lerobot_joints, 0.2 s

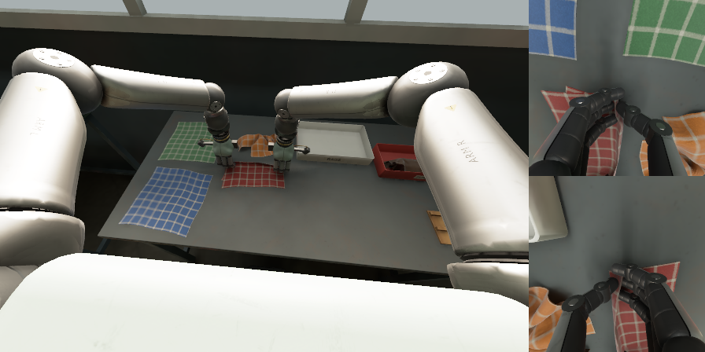R joints 97 5 -121 74 -62 14 -18, 581 -25 843, 0 0 -100, -100 1 0, 2, tips 0 -6 142, 23 1 144, 0 13 147, -23 6 145. L joints 100 28 -123 86 -61 10 -32, 583 200 843, 1 0 -100, 100 0 1, 1, tips 0 8 143, 23 2 143, 0 -11 147, -23 -4 145. Torso joints 729. Base. Head 5 56. Camera 127 7 1443, 55 5 -83, 9 -100 0
{"right_j1.pos": 97.2, "right_j2.pos": 4.6, "right_j3.pos": -120.9, "right_j4.pos": 74.4, "right_j5.pos": -61.9, "right_j6.pos": 14.4, "right_j7.pos": -18.1, "right_grip.pos": 2, "right_thumb_x.pos": 0.0, "right_thumb_y.pos": -6.5, "right_thumb_z.pos": 142.4, "right_index_x.pos": 23.0, "right_index_y.pos": 1.5, "right_index_z.pos": 143.8, "right_middle_x.pos": 0.0, "right_middle_y.pos": 13.2, "right_middle_z.pos": 146.9, "right_ring_x.pos": -23.0, "right_ring_y.pos": 6.1, "right_ring_z.pos": 145.1, "left_j1.pos": 99.7, "left_j2.pos": 27.8, "left_j3.pos": -123.5, "left_j4.pos": 86.0, "left_j5.pos": -61.2, "left_j6.pos": 10.1, "left_j7.pos": -31.8, "left_grip.pos": 1, "left_thumb_x.pos": 0.0, "left_thumb_y.pos": 7.8, "left_thumb_z.pos": 143.1, "left_index_x.pos": 23.0, "left_index_y.pos": 1.5, "left_index_z.pos": 143.2, "left_middle_x.pos": 0.0, "left_middle_y.pos": -11.3, "left_middle_z.pos": 146.6, "left_ring_x.pos": -23.0, "left_ring_y.pos": -4.1, "left_ring_z.pos": 144.9, "t1.pos": 729.0, "forward.pos": 0.0, "left.pos": 0.0, "turn_left.pos": 0.0, "pan.pos": 4.9, "tilt.pos": 56.1}

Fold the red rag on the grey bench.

{"right_j1.pos": 97.1, "right_j2.pos": 4.3, "right_j3.pos": -121.0, "right_j4.pos": 73.8, "right_j5.pos": -61.9, "right_j6.pos": 14.6, "right_j7.pos": -18.4, "right_grip.pos": 34, "right_thumb_x.pos": 0.0, "right_thumb_y.pos": -31.9, "right_thumb_z.pos": 144.6, "right_index_x.pos": 23.0, "right_index_y.pos": 26.0, "right_index_z.pos": 146.4, "right_middle_x.pos": 0.0, "right_middle_y.pos": 29.7, "right_middle_z.pos": 146.6, "right_ring_x.pos": -23.0, "right_ring_y.pos": 29.3, "right_ring_z.pos": 146.5, "left_j1.pos": 99.7, "left_j2.pos": 27.6, "left_j3.pos": -123.5, "left_j4.pos": 85.4, "left_j5.pos": -61.2, "left_j6.pos": 10.4, "left_j7.pos": -32.1, "left_grip.pos": 25, "left_thumb_x.pos": 0.0, "left_thumb_y.pos": 26.4, "left_thumb_z.pos": 144.9, "left_index_x.pos": 23.0, "left_index_y.pos": -20.9, "left_index_z.pos": 146.2, "left_middle_x.pos": 0.0, "left_middle_y.pos": -24.3, "left_middle_z.pos": 146.2, "left_ring_x.pos": -23.0, "left_ring_y.pos": -23.4, "left_ring_z.pos": 146.4, "t1.pos": 729.0, "forward.pos": 0.0, "left.pos": -0.2, "turn_left.pos": 0.0, "pan.pos": 4.9, "tilt.pos": 56.1}
